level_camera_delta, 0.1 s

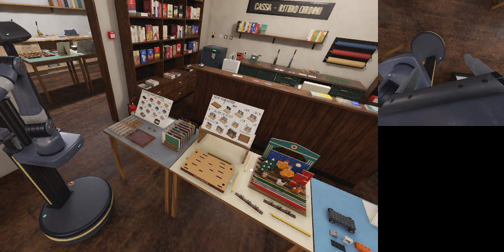R -791 601 507, 0 100 0, -10 0 -99, 110. Base. Camera 972, 5 58 81, 100 -9 0

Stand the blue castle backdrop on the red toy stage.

R499499502500500500500 B503498501
